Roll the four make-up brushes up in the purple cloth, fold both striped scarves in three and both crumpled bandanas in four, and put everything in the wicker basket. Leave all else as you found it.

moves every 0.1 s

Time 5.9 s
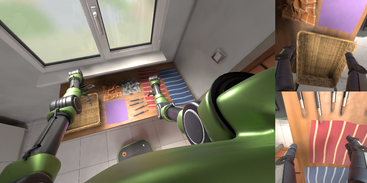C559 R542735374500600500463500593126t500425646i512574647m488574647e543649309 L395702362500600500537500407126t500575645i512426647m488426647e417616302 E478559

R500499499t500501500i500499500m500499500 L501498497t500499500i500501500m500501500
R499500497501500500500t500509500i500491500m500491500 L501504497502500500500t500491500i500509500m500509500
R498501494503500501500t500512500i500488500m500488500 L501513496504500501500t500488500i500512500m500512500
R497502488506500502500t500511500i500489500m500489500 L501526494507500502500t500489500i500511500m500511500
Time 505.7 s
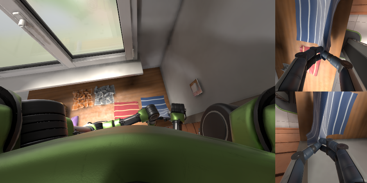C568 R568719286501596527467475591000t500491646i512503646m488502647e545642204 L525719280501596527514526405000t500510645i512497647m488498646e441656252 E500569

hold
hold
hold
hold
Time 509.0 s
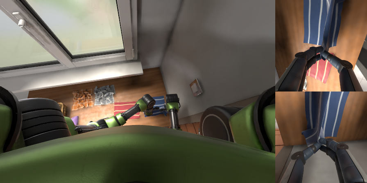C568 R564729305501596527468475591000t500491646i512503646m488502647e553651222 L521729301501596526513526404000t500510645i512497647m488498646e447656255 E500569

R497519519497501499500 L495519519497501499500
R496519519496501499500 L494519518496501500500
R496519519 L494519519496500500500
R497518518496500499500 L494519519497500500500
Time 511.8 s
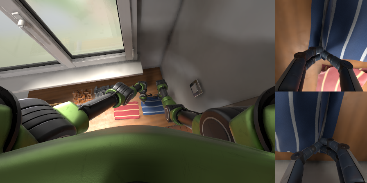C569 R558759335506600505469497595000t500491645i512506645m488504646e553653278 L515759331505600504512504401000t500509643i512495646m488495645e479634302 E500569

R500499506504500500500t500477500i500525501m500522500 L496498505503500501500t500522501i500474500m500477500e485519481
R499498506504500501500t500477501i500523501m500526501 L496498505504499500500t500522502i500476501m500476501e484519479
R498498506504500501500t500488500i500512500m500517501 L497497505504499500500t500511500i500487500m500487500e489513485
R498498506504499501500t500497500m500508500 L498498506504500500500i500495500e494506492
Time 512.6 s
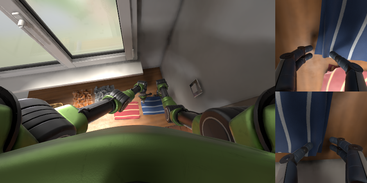C569 R558758340504599513469489594044t500469645i512530646m488530646e553653278 L513758336503599512512512401044t500531645i512470647m488470646e473641294 E500569

R498499508504499501500 L498498508504500500500
R498498508504500501500 L498498508504500500500
R498498509504500500500 L497499509504500500500
R498498509504500500500 L497499509504499501500
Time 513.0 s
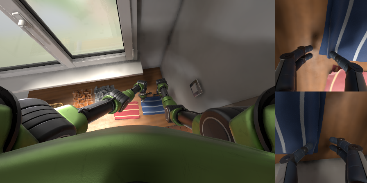C569 R557758344503598518469484594044t500469645i512530646m488530646e553653278 L513758339503599517512516402045t500531645i512470647m488470646e473642294 E500569

R497498509504500501500 L498498509504499501500
R497496507 L498496507
R497494506502500500500 L497493506502500500500
R497491504502499500500 L496491504502500500500
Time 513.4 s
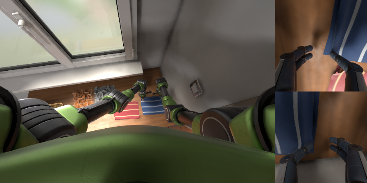C569 R556757346503598521469481593044t500469645i512530646m488530646e553653278 L512757342502598520513519403045t500531645i512470647m488470646e472642294 E500569

R496490503 L496489503
R496489501 L496489501502500500500
R496489500501500500500 L496489500
R496490498501500500500 L496490498
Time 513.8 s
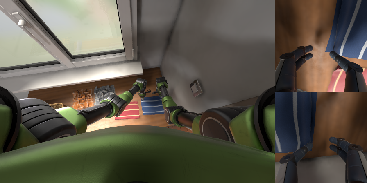C569 R555753347503598522468480593044t500469645i512530646m488530646e553653276 L511753343502598522513521403045t500531645i512470647m488470646e469646289 E500569

R496490498502500500500 L496490498502500501500
R496490497 L496490497
R496489496502500501500 L495490496
R495489495 L495489496502500500500
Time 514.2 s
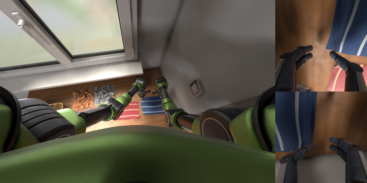C569 R554750347502597524468478592044t500469645i512530646m488530646e553654272 L510750342501597523512523403045t500531645i512470647m488470646e466648284 E500569

R495490496 L495490495
R496493497501500500500 L496492496
hold
hold
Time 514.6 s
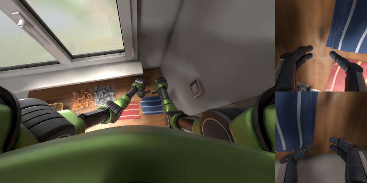C569 R553748346502597525468477592044t500469645i512530646m488530646e553655270 L509748342501597524512524404045t500531645i512470647m488470646e463650281 E500569

hold
L500500500
hold
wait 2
R495498498500502501500t500502500i500499500m500499500 L495498499t500498500i500502500m500502500
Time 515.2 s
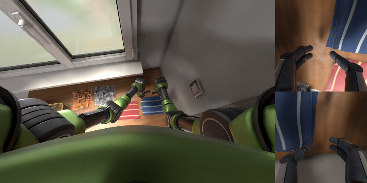C569 R553748346502597525468477592044t500469645i512530646m488530646e553655269 L509748342501597524512524404044t500531645i512470647m488470646e463650281 E500569

R490498496500503501500t500509498i500494499m500494499 L490498498500501501500t500492499i500507499m500507499
R483497494500506502500t500503499i500498500m500498500 L481497498500502502500t500497500i500503500m500502500
R477496493500508503500t500509498i500493499m500493499 L474497497500504503500t500490497i500508498m500508498
R472495492500510505500t500496501i500501501m500501501 L469496498500504503500t500503501i500498501m500498501
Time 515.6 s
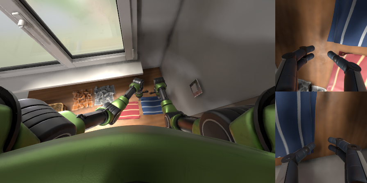C569 R547747344501597525476476594032t500477644i512525646m488525646e553655268 L502747341500597524509524403031t500524644i512476646m488476645e460651278 E500569

R469496491499511505500m500502501 L467495497500504503500i500497501m500498501
R467496490499511506500 L465495498500504503500i500496501
R467495490499511506500 L466495497499504504500
R469495490500511505500 L467496498499505504500
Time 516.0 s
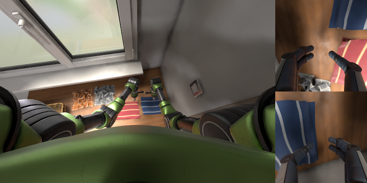C569 R537746342499597524488476596039t500471645i512527647m488528647e552655267 L492746341498597524504524403039t500529646i512473647m488473647e456653274 E500569

R472496491500510505500 L469496498500504504500
R476497493500508504500 L474496498500503503500
R482497494500506503500 L481497498500502502500
R490498496 L489498498
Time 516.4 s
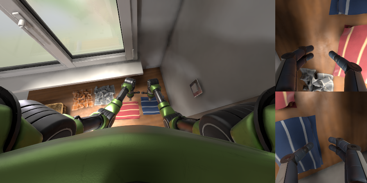C569 R528745339497597524500476597040t500471645i512528647m488528647e552655265 L482745341496597523499523403040t500529646i512472647m488473647e453654271 E500569

L495499499
R499500499500500501500
hold
hold
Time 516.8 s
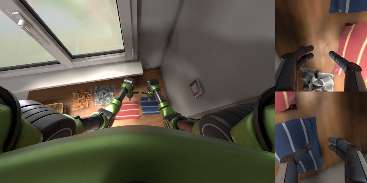C569 R528745339496597524501476597040t500471645i512528647m488528647e551656265 L481744340496597523499523403040t500529646i512472647m488473647e452654271 E500569

hold
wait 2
B500506502
B499516506
B498527509
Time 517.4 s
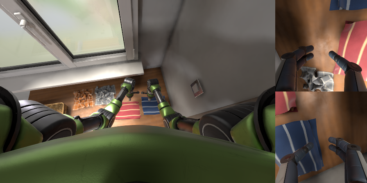C569 R526745339495597524501476597040t500471645i512528647m488528647e549655265 L480744340495597523499523403040t500529646i512472647m488473647e450654270 E500569

R495498499 B497537513
B496547516
B495554518
B495558520
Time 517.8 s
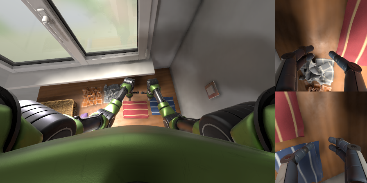C569 R527745339496597524501476597040t500471645i512528647m488528647e551655265 L481744340496597523499523403040t500529646i512472647m488473647e451654270 E500569

B495561522
B495562522
B494561521
B495557520
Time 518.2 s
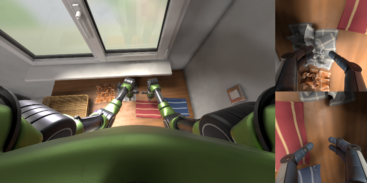C569 R528745339496597524501476597040t500471645i512528647m488528647e552656264 L482744340496597523499523403040t500529646i512472647m488473647e453654270 E500569

B496552518
B496545516
B497536513
B498526509
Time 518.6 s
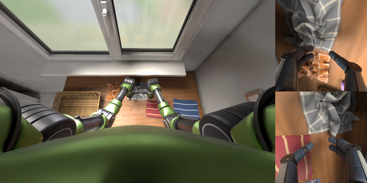C569 R529744339497597524501476597040t500471645i512528647m488528647e554656265 L483745340496597523499523403040t500529646i512472647m488473647e454654271 E500569

B499515505
hold
hold
R503502500500500500500 L503502501500500500500 B500500500
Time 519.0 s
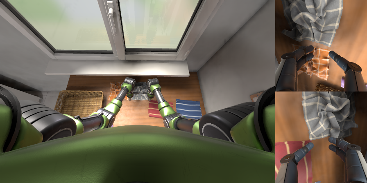C569 R528745339496597524501476597040t500471645i512528647m488528647e552656265 L482744341496597523499523403040t500529646i512472647m488473647e453654271 E500569

R501505500 L501505502
R499509501499500499500 L499510504499500499500
R500513502499500498500 L500513506499500498500
R501516503498500498500 L501516507499500498500
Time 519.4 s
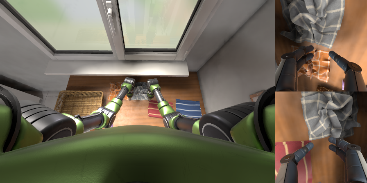C569 R528747340497597524501477597040t500471645i512528647m488528647e551655267 L482747342497597523499523403040t500529646i512472647m488473647e454654274 E500569

R503518502 L503518506499500498500
R503519502498501499500 L503519504499500498500
R502520501498501498500 L502519503499500498500
R501519501498501498500 L500519501498500498500
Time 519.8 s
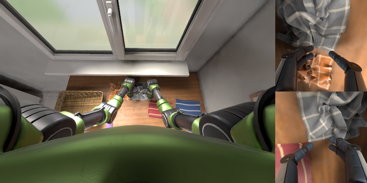C569 R529754341499598521501479598040t500471645i512528647m488528647e549654273 L483754344499598521499521402040t500529646i512472647m488473647e455652280 E500569

R500517500497500499500 L499517501497500499500
R499514500497500500500 L499514500497500499500
R499510499 L500511500497500500500
R500506499
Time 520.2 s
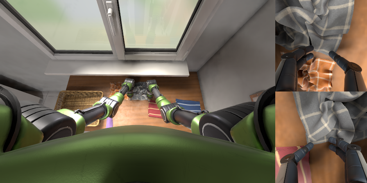C569 R529760341500598518501482598040t500471645i512528647m488528647e548652279 L483760344500598518500518402040t500529646i512472647m488473647e458649288 E500569

hold
hold
hold
hold
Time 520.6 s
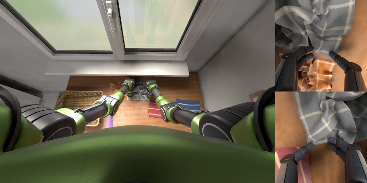C569 R529760341500598518501482598040t500471645i512528647m488528647e547652280 L483760344500599517500517401040t500529646i512472647m488473647e459648289 E500569

hold
hold
R500500499 L500500499
R500501499
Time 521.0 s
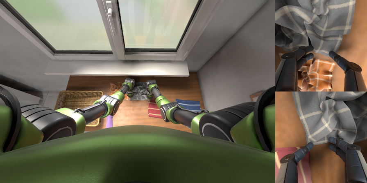C569 R529761341500598518501482598040t500471645i512528647m488528647e547652280 L483760344500599517500517401040t500529646i512472647m488473647e459648289 E500569

L500500499
hold
R500501499
hold
hold
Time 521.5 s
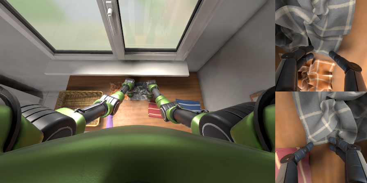C569 R529761341500598518501482598040t500471645i512528647m488528647e547652281 L483761344500599517500517401040t500529646i512472647m488473647e459647290 E500569

R500501500500500500500
hold
hold
Rt500500501
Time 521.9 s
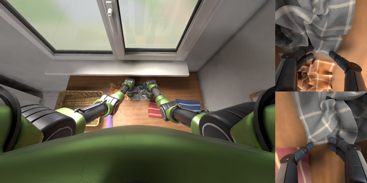C569 R529761341500599517501483599040t500471645i512528647m488528647e547651282 L483761344500599517500517401040t500529646i512472647m488473647e459647290 E500569

hold
R500500499 L500500499
Rt500499501
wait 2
L499500499
Rt500499500
R498501498 L499500497
R496500496500499500500 L498500495
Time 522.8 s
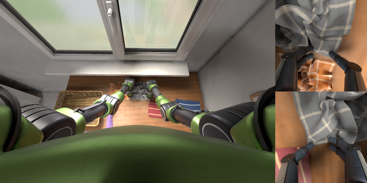C569 R529761341500599517501483599039t500471646i512528647m488528647e547651281 L483761344500599517500517401040t500529645i512472647m488473647e459647290 E500569

R493500493501498499500 L497500491
R492501490501497499500t500498500 L496500487501501500500
R491501488501497499500 L495501485
R491501486500496499500 L494502483501502500500
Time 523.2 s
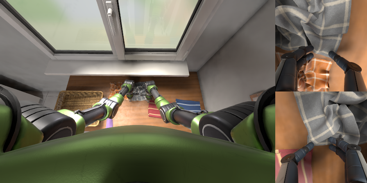C569 R527761339500598518498483598038t500472645i512528647m488528647e547652279 L482761341500598517499517402039t500528645i512472647m488473647e457650284 E500569

R492502485500496499500 L493502483500502500500
R493502484500496500500t500497501 L493502483500503500500
R494503484500496500500 L492503483500503500500t500503501
R494503485500496500500t500496501 L492503483500503501500t500504501
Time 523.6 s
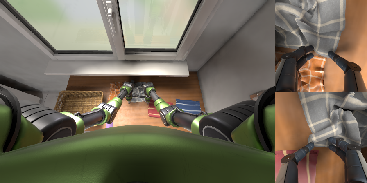C569 R524761335500598517494483598038t500473645i512528647m488528647e547653275 L480761337500598518497518402037t500527645i512472647m488473647e455652278 E500569

R495503485500496499500 L491503483500503501500
R496503485501495499500t500494501 L490503484500504501500t500506501
R496502486501495499500 L489503485500504501500t500507502
R497503487500495499500t500493502 L487503485500504501500t500508502
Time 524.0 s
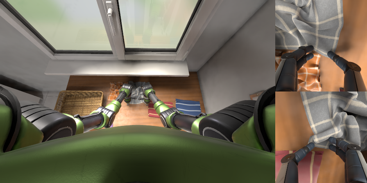C569 R522761330500598518488482598037t500474645i512528647m488528647e547654272 L477761332500598517492517402036t500525644i512472647m488473647e452654273 E500569

R497503488500495499500t500492502 L487503485500504501500t500509502
R497503488500495499500 L486504485500504501500
R497503487500495499500t500491502 L485504486501504501500t500509502
R498503487500496500500 L484504486501504501500t500510502
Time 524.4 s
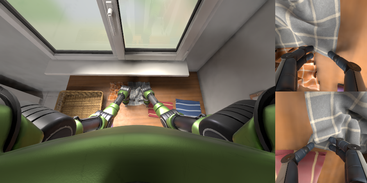C569 R521761327500598517482483597038t500473645i512528647m488528647e547655269 L473761328500599517488517402037t500526645i512472647m488473647e450655268 E500569

R498503487501496500500t500491502 L484503487501504501500
R498503488501496500500t500491502 L484503487t500511502
R498503489501496499500 L485503488500503501500t500511502
R498503489500497499500t500490502 L486504488
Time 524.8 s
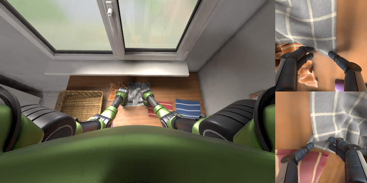C569 R520761324500598518477483596039t500472645i512528647m488528647e548655267 L468761324500598517484517403039t500528645i512472647m488473647e448656263 E500569

R499503490500497499500 L488503491500502501500t500510502
R499503492 L490503492
R500503494
L496504496
